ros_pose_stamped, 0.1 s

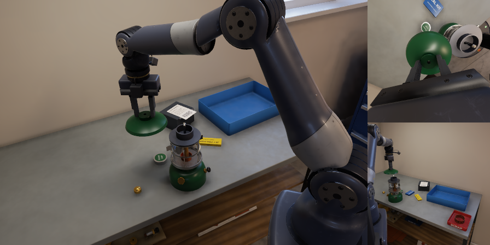R 584 -165 275, 0 -1 -100, -98 -18 0, 41. Base. Camera 232 449 710, 28 -77 -57, -95 -31 -6
pose: {position: {x: 0.5843, y: -0.1651, z: 0.2751}, orientation: {x: 0.767, y: -0.642, z: 0.003, w: 0.002}}
gripper: {position: 0.0413}
base: {forward: 0.0000, left: 0.0000, turn_left: 0.000}

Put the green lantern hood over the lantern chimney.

pose: {position: {x: 0.5387, y: -0.1700, z: 0.2994}, orientation: {x: 0.775, y: -0.632, z: -0.001, w: 0.000}}
gripper: {position: 0.0338}
base: {forward: 0.0001, left: 0.0002, turn_left: 0.000}
